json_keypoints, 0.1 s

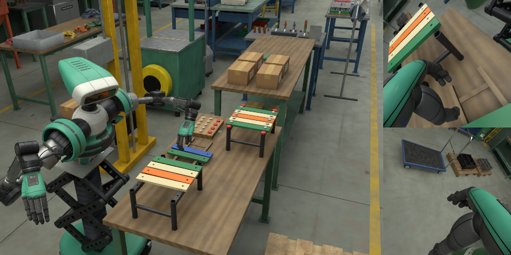R 285 -575 305, 0 1 -100, 70 -71 0, 96, tips 15 -12 123, 21 106 124, 4 106 125, -13 107 122, -28 104 102. L 448 252 138, 1 4 -100, 4 100 4, 50, tips 15 -14 124, 24 -79 125, 7 -80 125, -10 -40 66, -21 -39 59. Base. Camera 1173 -1295 1179, -35 80 -48, 92 39 -2
{"right": {"points": [284.9, -575.8, 425.4, 244.6, -533.4, 305.6, 325.8, -616.3, 305.2], "thumb": [15.0, -12.0, 123.1], "index": [21.1, 105.7, 124.2], "middle": [4.0, 106.3, 125.3], "ring": [-12.5, 106.7, 121.6], "little": [-28.1, 104.4, 102.2]}, "left": {"points": [447.3, 247.5, 257.6, 449.5, 287.5, 139.1, 446.9, 217.2, 136.2], "thumb": [14.8, -14.2, 124.3], "index": [24.0, -79.3, 125.4], "middle": [6.6, -79.9, 125.4], "ring": [-9.8, -40.3, 66.1], "little": [-21.0, -39.2, 59.2]}, "base": [0.0, 0.0, 0.000]}

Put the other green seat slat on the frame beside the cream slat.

{"right": {"points": [285.0, -575.7, 425.4, 244.7, -533.4, 305.6, 325.8, -616.3, 305.2]}, "left": {"points": [441.7, 292.1, 225.1, 443.4, 329.2, 105.6, 440.6, 258.5, 104.6], "thumb": [15.0, -14.1, 124.3], "index": [24.0, -79.5, 125.4], "middle": [6.6, -80.0, 125.4], "ring": [-9.9, -40.8, 65.4], "little": [-21.6, -39.3, 58.9]}}
